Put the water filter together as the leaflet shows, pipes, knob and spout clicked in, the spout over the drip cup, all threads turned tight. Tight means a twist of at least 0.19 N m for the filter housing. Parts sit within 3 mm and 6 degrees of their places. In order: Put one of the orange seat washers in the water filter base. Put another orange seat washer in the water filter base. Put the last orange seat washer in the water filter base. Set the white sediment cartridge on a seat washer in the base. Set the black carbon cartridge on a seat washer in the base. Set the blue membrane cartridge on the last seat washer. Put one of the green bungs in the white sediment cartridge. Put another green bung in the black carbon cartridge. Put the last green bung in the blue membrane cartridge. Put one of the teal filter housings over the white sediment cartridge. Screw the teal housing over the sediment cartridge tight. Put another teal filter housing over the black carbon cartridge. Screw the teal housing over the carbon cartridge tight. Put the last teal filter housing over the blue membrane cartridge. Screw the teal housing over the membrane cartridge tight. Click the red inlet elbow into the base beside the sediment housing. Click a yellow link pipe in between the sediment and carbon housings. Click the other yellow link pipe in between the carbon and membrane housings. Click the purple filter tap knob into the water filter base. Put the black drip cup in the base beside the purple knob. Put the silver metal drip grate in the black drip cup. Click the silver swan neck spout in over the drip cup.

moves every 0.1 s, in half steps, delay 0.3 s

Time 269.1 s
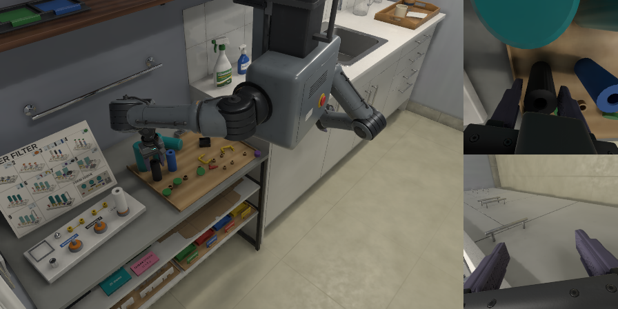C541 R621765622543570557463571441094e623692513 L416760532500600500586500551046e419651470

L500500500500500500495
hold
L500500500500500500495
hold
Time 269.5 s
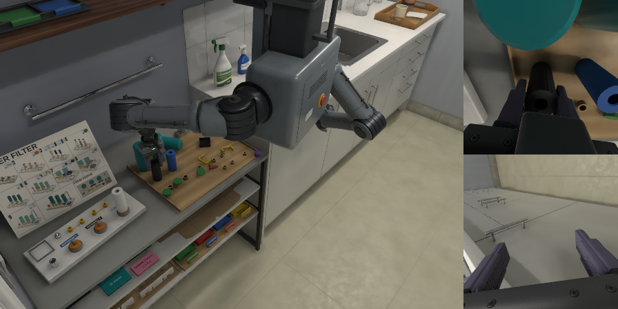C541 R621765622543570557463571441094e623692513 L415760532500600500586500551038e419651470

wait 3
L498474498
L489452493e491466489
L460450475
L432458455
L417466445
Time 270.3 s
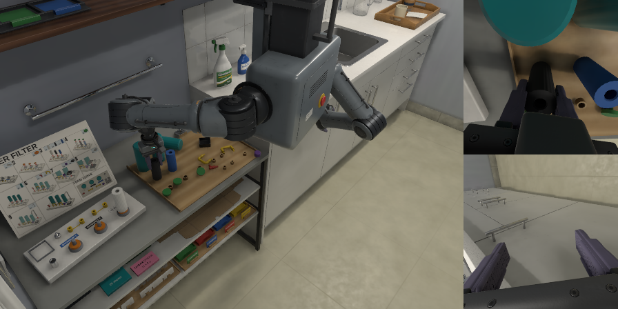C541 R621765622543570557463571441094e623692513 L415757532500600500586500551038e419650469

L415470443
L421474438e495476458
L426474434e495476458
L436474423e496476448
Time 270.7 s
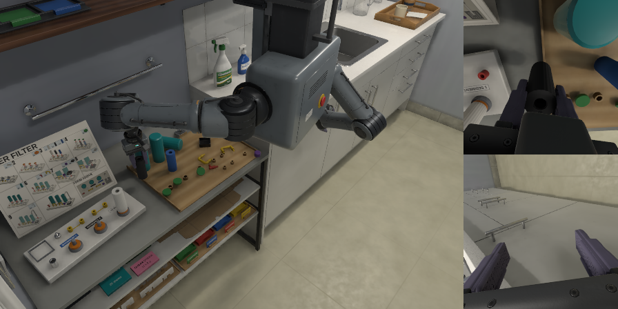C541 R621765622543570557463571440094e623692513 L400748522500600500586500551038e417643461

L445474416
L456474409
L464474407
L474476404
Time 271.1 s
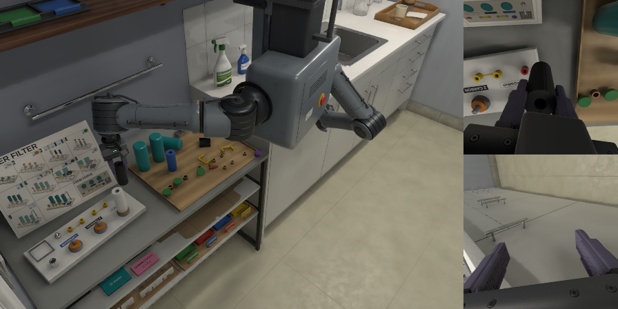C541 R621765622543570557463571441094e623692513 L385743506500600500586500551038e415638451

L482478401
L486478399e518482424
L488482399e520484430
L488498405e521496436
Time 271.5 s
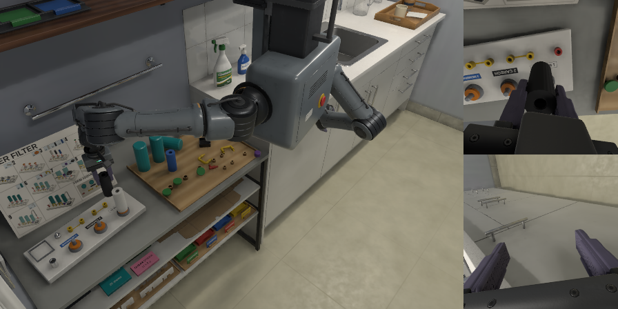C541 R621765622543570557463571441094e623692513 L378737486500600500586500551038e416635435

L491520414
L493538444
L496542478e501532492
L500528496e500524498
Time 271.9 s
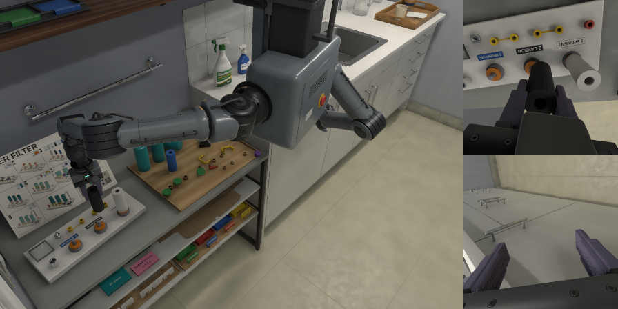C541 R621765622543570557463571440094e623692513 L375735464500600500586500551038e421632419

hold
hold
hold
L498510502
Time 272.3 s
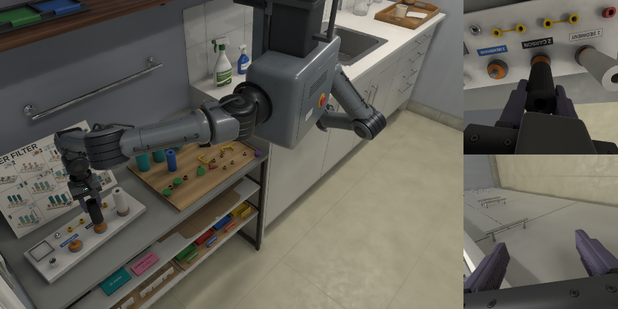C541 R621765622543570557463571441094e623692513 L374742459500600500586500551038e422638415

L498520502
L498524502
L498524502
L500522500
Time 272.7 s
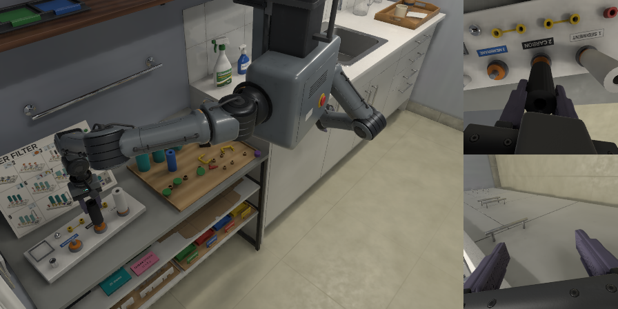C541 R621765622543570557463571441094e623692513 L374744459500600500586500551038e422638415

L500518500
L500510500
hold
hold
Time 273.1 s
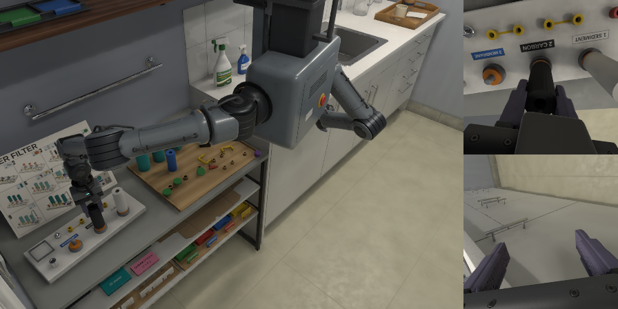C541 R621765622543570557463571441094e623692513 L374749459500600500586500551038e421640417

L500502500500500500518
hold
hold
hold
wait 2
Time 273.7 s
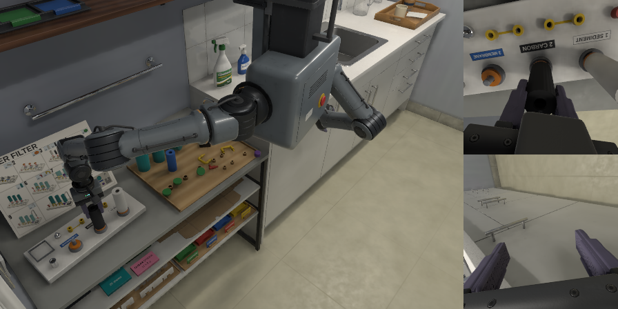C541 R621765622543570557463571441094e623692513 L374750459500600500586500551038e421641418

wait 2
L500472500
L502444504
L512428519
L526432542e502466498
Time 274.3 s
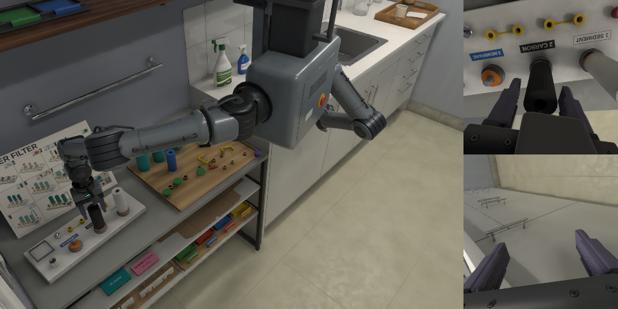C541 R621765622543570557463571441094e623692513 L374750459500600500586500551056e421641418

L542460567
L553494582
L557512588
L556516590
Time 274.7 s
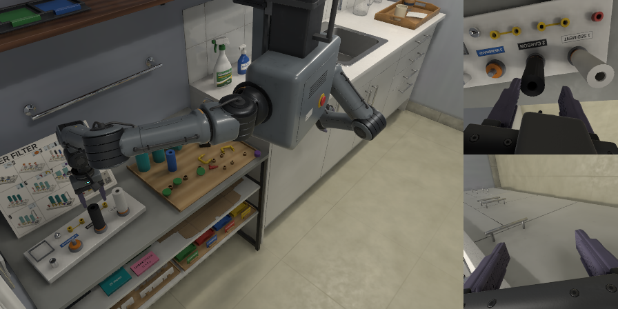C541 R621765622543570557463571440094e623692513 L377736464500600500586500551056e422635415

L556518590500500500500e483508558
L556518590e483506562
L557518588e485508565
L557516588e488510569
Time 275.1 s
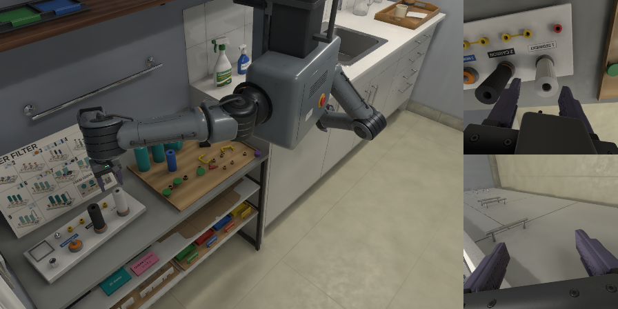C541 R621765622543570557463571441094e623692513 L389737482500600500586500551056e419636424

L555516588
L556518590
L556518590
L555516588e505514582
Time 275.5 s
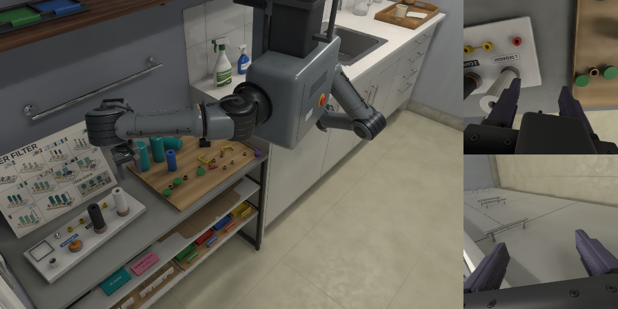C541 R621765622543570557463571441094e623692513 L401741502500600500586500551056e416638439

L555516588e509516588
L555516588e515518585
L557516588e521516583
L553516584
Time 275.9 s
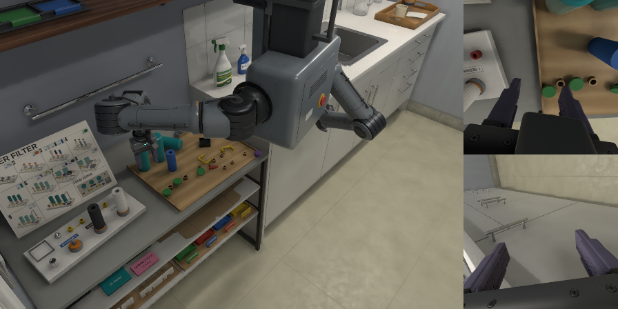C541 R621765622543570557463571441094e623692513 L414745521500600500586500551056e416642456

L544514569
L532510550
L516504525
hold
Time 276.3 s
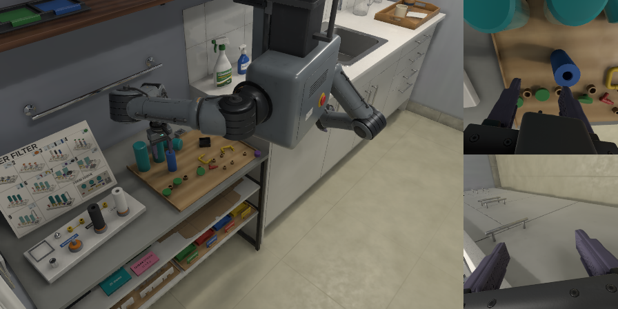C541 R621765622543570557463571441094e623691514 L426748541500600500586500551056e420646475

hold
hold
L498516500
L498532500
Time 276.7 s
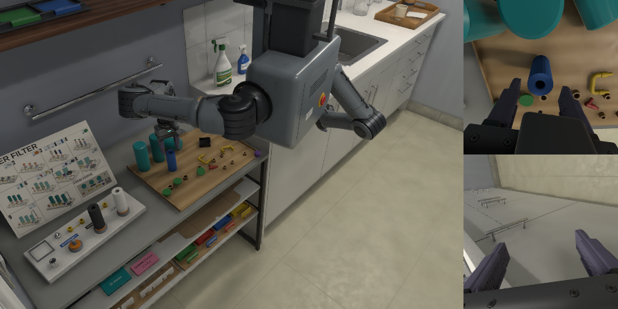C541 R621765622543570557463571441094e623692514 L431750547500600500586500551056e423648482

L500540500
L500538500
L500532500
L500522500
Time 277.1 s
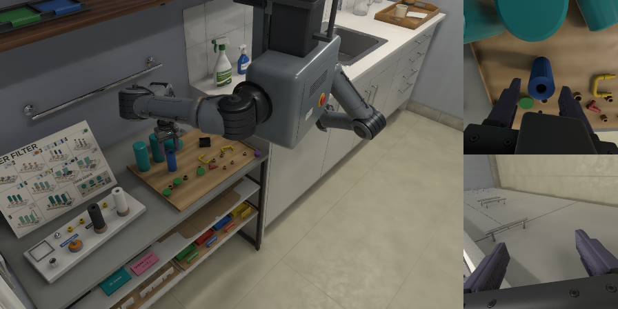C541 R621765622543570557463571441094e623692514 L430753547500600500586500551056e424650483

L500512500
hold
hold
L500500500500500500495
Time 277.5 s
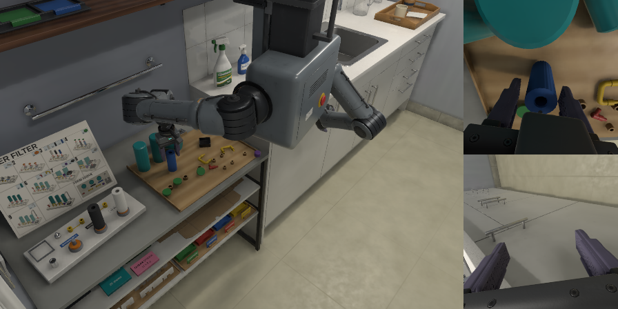C541 R621765622543570557463571441094e623692514 L430760547500600500586500551056e425654484

hold
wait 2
L500498500500500500495
L500498500500500500495
L500500500500500500495
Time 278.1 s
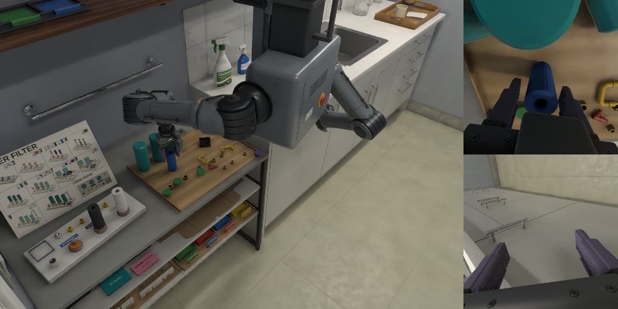C541 R621765622543570557463571441094e623692514 L430761547500600500586500551054e425655484

L500500500500500500495
L500500500500500500495
L500500500500500500495
L500500500500500500495
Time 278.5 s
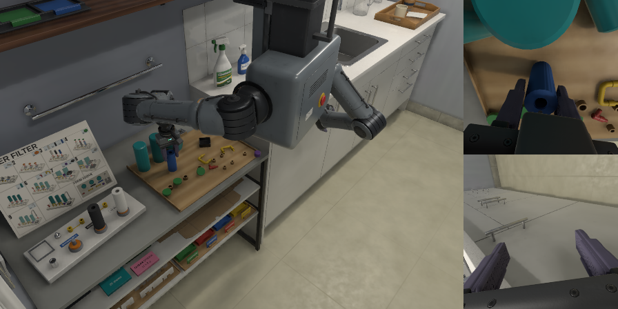C541 R621765622543570557463571441094e623692514 L430760547500600500586500551044e425655484

hold
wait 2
L500472500e494478497
L498442498e487460487
L491416491e482448477
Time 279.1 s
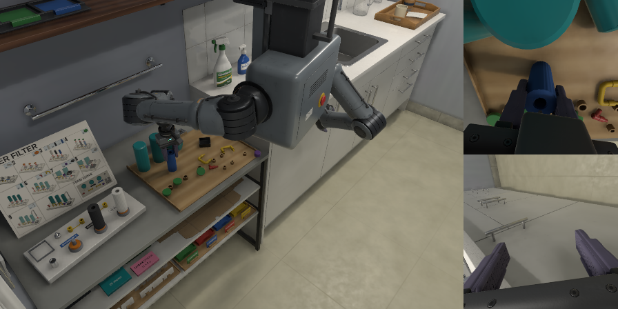C541 R621765622543570557463571441094e623692514 L430760547500600500586500551038e425655484

L486404479e479444468
L477404464e478436454
L466414449e479428442
L454432433e482434431
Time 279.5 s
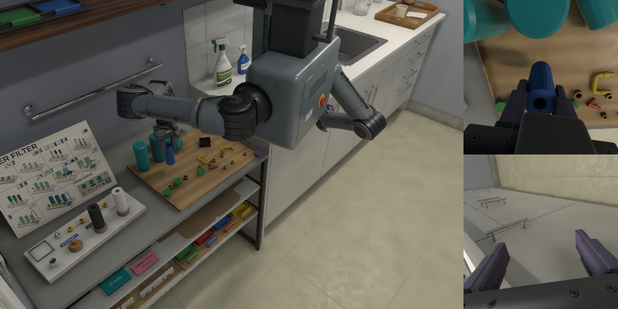C541 R621765622543570557463571441094e623692513 L429746546500600500586500551038e423647481

L449452420e483458417
L445468414e487474413
L441480413e491484410
L441486411e497486416
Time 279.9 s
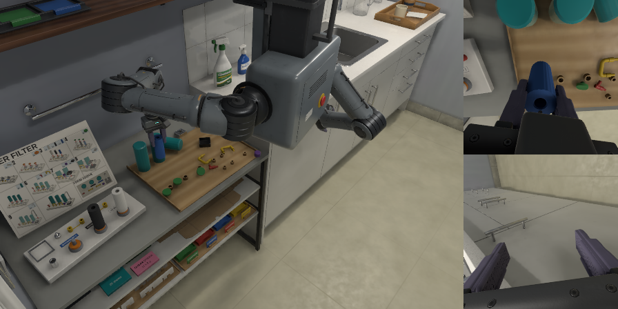C541 R621765622543570557463571441094e623692513 L421729533500600500586500551038e418633468

L440488409
L440490409
L441488411
L441488411
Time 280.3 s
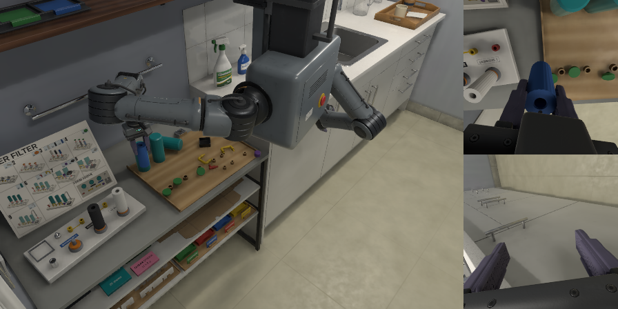C541 R621765622542570557463571440094e623692513 L408725514500600500586500551038e416628449

L441488411e515492435
L441488411e515492443
L439488413e516496447
L439490411e516498453
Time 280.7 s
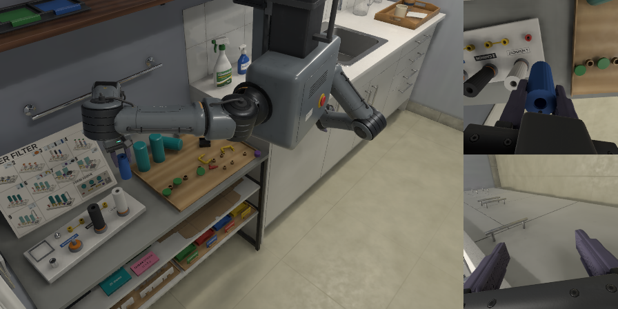C541 R621765622543570557463571440094e623692513 L396723497500600500586500551038e418628431

L441488411e517498457
L441488411e515500463
L439488411e512502471
L440496409e508504479
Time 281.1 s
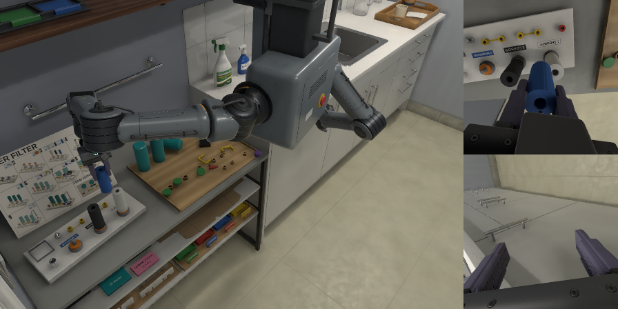C541 R621765622543570557463571440094e623692513 L381720474500600500586500551038e421627419

L441506411e503510490
L445528418
L452552428
L464576447
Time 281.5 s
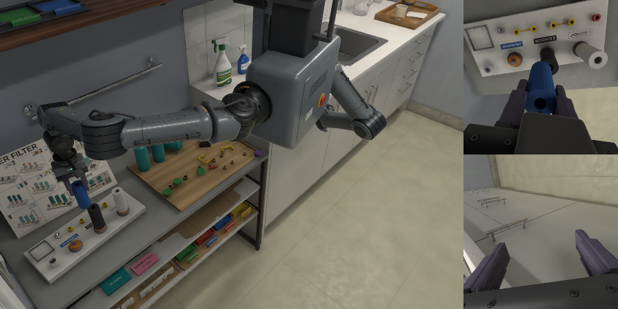C541 R621765622543570557463571441094e623692513 L368718454500600500586500551038e424627413

L477590466
L489582485
L496562496
L498532500
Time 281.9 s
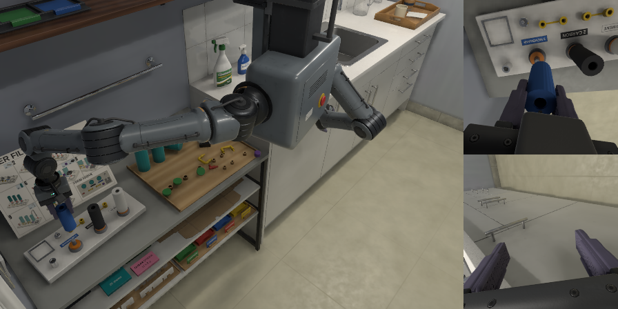C541 R621765622543570557463571440094e623692513 L358731440500600500586500551038e422633415

L500510500
hold
hold
L500508502
